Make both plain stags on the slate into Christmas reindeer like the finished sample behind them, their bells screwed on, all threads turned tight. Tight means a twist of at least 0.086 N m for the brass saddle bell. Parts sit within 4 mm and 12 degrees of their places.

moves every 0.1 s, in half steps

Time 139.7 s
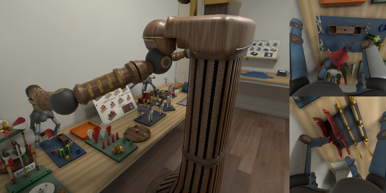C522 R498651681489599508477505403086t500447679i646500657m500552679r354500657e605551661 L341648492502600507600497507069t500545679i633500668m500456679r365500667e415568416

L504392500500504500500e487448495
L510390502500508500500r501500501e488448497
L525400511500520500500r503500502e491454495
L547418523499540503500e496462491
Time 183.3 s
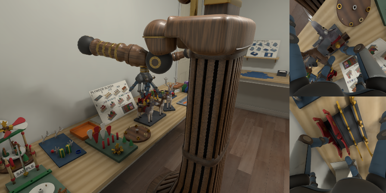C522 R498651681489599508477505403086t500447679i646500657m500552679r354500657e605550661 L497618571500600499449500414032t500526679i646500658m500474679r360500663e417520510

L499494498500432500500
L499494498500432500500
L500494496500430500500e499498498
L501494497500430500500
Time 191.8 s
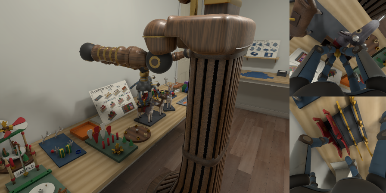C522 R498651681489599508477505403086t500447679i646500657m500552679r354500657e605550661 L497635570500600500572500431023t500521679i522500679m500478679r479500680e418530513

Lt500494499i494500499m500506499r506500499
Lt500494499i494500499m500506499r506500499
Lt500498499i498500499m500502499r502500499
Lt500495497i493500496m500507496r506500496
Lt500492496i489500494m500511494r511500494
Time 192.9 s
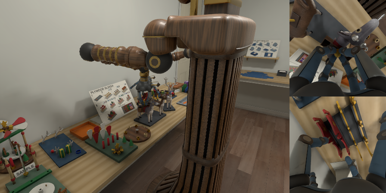C522 R498651681489599508477505403086t500447679i646500657m500552679r354500657e605550661 L497635570500600500568500426017t500519679i519500679m500481679r482500679e418530513

L501498497500574500500
L501498497500590500500t500492496i490500495m501510495r509500495e505482506
L501498497500594500500i489500494m501511494r511500495
L501498497500594500500t500491495i488500493m501512493r512500494e505484506
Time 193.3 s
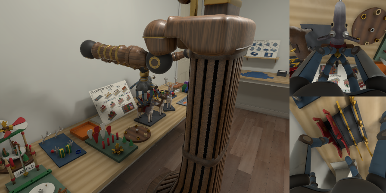C522 R498651681489599508477505403086t500447679i646500657m500552679r354500657e605550661 L497635570500600500506500400017t500518679i519500679m500481679r482500679e419526514

L501498497500594500500
L501498497500592500500e505484506
L500498496500592500500i488501494r512499494
L500498496500594500500e503490503
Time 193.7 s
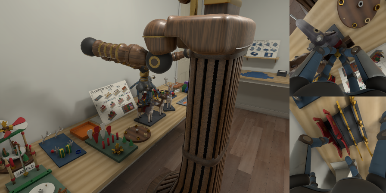C522 R498651681489599508477505403086t500447679i646500657m500552679r354500657e605550661 L497635570500600500439500421017t500518679i519500679m500481679r482500679e420523515

L501498497500594500500e504488505
L501498497500592500500
L500498496500592500500e504488505
L500498496500594500500
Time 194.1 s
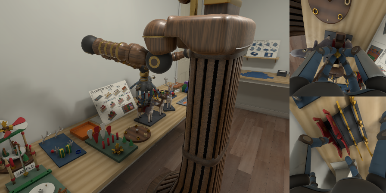C522 R498651681489599508477505403086t500447679i646500657m500552679r354500657e605550661 L497635571500600500402500480017t500518679i519500679m500481679r482500679e421520516

L500498496500594500500e503490503
L500498496500592500500
L500498496500592500500e503490503
L500498496500594500500
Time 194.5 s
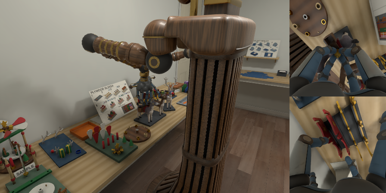C522 R498651681489599508477505403086t500447679i646500657m500552679r354500657e605550661 L497635571500600500413500550017t500518679i519500679m500481679r482500679e421518517

L500498496500594500500e503490503
L500498496500592500500
L500498496500592500500e504490505
L498498496500594500500
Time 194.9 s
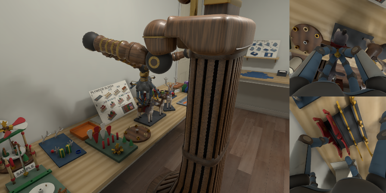C522 R498651681489599508477505403086t500447679i646500657m500552679r354500657e605550661 L497635571500600500467500594017t500518679i519500679m500481679r482500679e422515518

L498498496500594500500e503492503
L498496496500592500500
L498498496500592500500e503492503
L498498496500594500500
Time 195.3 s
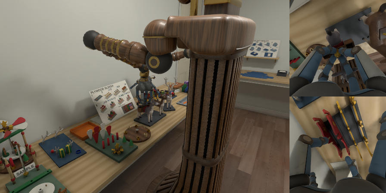C522 R498651681489599508477505403086t500447679i646500657m500552679r354500657e605550661 L497635571500600500537500593017t500518679i519500679m500481679r482500679e423513518

L498496496500594500500e503492503
L498496496502568499500
L498498496502528499500
L498498496500506500500
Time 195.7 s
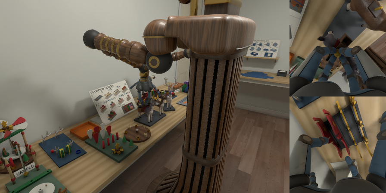C522 R498651681489599508477505403086t500447679i646500657m500552679r354500657e605550661 L497635570501600500571499571017t500518679i519500679m500481679r482500679e423512518

hold
Lt500492496i489501494m501511494
Lt500496498i495500497m501505497r506500497
Lt500501500i501500500m500499500r499500500
hold
Lt500501500i501500500m500498500r498500500
Lt500502500i502500500m500498500r498500500
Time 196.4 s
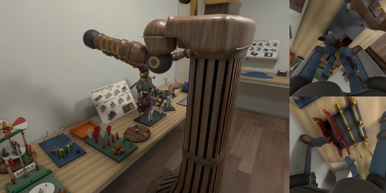C522 R498651681489599508477505403086t500447679i646500657m500552679r354500657e605550661 L497635570501600500571500571021t500521680i521500679m500480679r480500679e423512518

Lt500503500i503500500m500496500r497500500
Lt500504499i503500500r497500500
Lr496500500
Lt500501500r498500500
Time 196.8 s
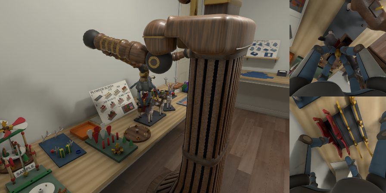C522 R498651681489599508477505403086t500447679i646500657m500552679r354500657e605550661 L497635570500600500571500571029t500525679i524500679m500476679r476500679e423512518

hold
hold
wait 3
L501500497501474502500
L501500497501436502500e498506501
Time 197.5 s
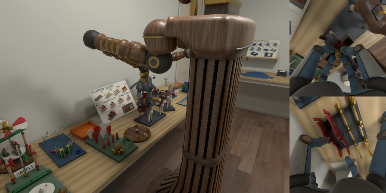C522 R498651681489599508477505403086t500447679i646500657m500552679r354500657e605550661 L497635570500600500565500576028t500524679i524500679m500476679r476500679e423513518

L501498497500414500500
L499498498500408500500e497506497
L499498498500408500500
L501498497500408500500e497510499
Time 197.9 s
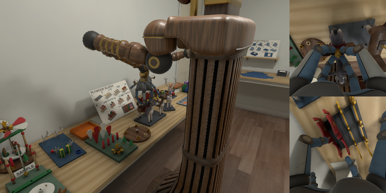C522 R498651681489599508477505403086t500447679i646500657m500552679r354500657e605550661 L497635571500600500493500600028t500524679i524500679m500476679r476500679e423514518

L501500497500408500500
L501500497501408502500e495512498
L500500496501408502500e497510499
L500498496500408500500
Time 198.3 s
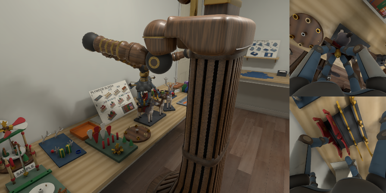C522 R498651681489599508477505403086t500447679i646500657m500552679r354500657e605550661 L497635570500600500430500571028t500524679i524500679m500476679r476500679e422516517

L501498497500408500500e494512496
L501498497500408500500
L501500497500408500500e497510499
L501500497500408500500
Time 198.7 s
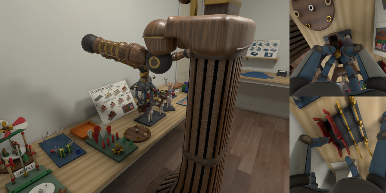C522 R498651681489599508477505403086t500447679i646500657m500552679r354500657e605550661 L497635570500600500401500517028t500524679i524500679m500476679r476500679e421518516

L501498497500408500500e497512497
L501498497500408500500
L501498497500408500500e497514499
L500500496500408500500
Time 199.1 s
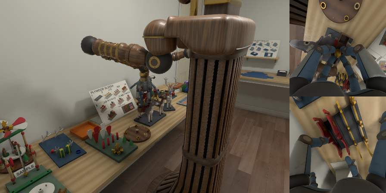C522 R498651681489599508477505403086t500447679i646500657m500552679r354500657e605550661 L497635571500600500419500441028t500524679i524500679m500476679r476500679e420521516

L498500496500408500500e496516495
L501500497500408500500
L501498497500408500500e497512497
L501498497500408500500
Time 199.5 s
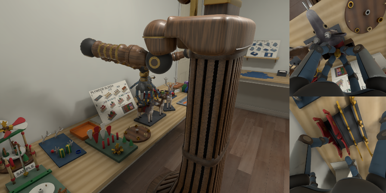C522 R498651681489599508477505403086t500447679i646500657m500552679r354500657e605550661 L497635570500600500477500403028t500524679i524500679m500476679r476500679e419524515

L501500497500408500500
L501500497500408500500e497516497
L499498498500408500500
L501498497501408502500e497516497
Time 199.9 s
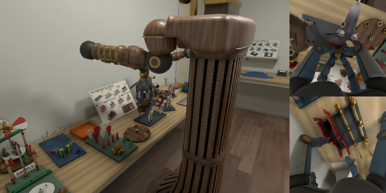C522 R498651681489599508477505403086t500447679i646500657m500552679r354500657e605550661 L497635571500600500546500411028t500524679i524500679m500476679r476500679e418527514

L500500496500408500500
L501498497500408500500e496520495
L500500496500408500500t500501500
L501500497501408502500e496518495
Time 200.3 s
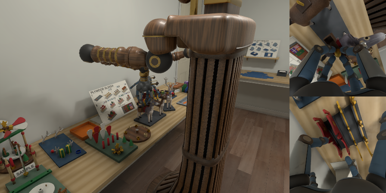C522 R498651681489599508477505403086t500447679i646500657m500552679r354500657e605550661 L497635570500600500593499463028t500524679i524500679m500476679r476500679e417532512

L501500497500406500500
L501496497500408500500e495518494
L500498496501426502500
L500500496501462502500
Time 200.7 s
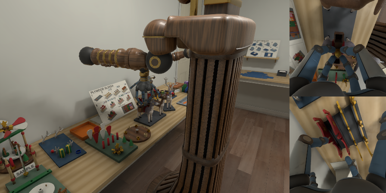C522 R498651681489599508477505403086t500447679i646500657m500552679r354500657e605550661 L497635570500600500598500522028t500524679i524500679m500476679r476500679e417535511

L501500497
hold
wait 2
Lt500498500i497500500m500502500r503500500
Lt500495500i495500500m500505500r506500500
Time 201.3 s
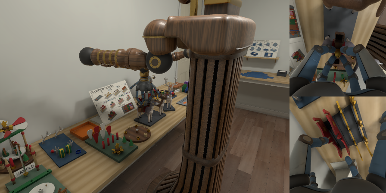C522 R498651681489599508477505403086t500447679i646500657m500552679r354500657e605550661 L497635570500600500597500523028t500524679i523500679m500476679r476500679e417536511

Lt500495500i495500500
Lt500495500i494500500m500505500r507500500
Lt500500499i497500500m500505500r502500499
Lt500498499i498500499m500501499r503500498
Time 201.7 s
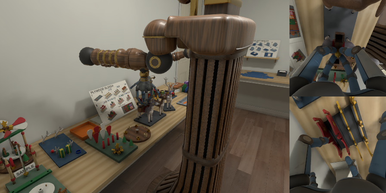C522 R498651681489599508477505403086t500447679i646500657m500552679r354500657e605550661 L497635570500600500597500523020t500521679i520500680m500481680r481500680e417536511

Lt500495498i493500496m500505497r508500496
Lt500492497i489500494m500509495r512500494
Lt500491495i486500492m500512493r515500492
hold
Li487500493
Lm500511494r514500493
L501498497500504500500
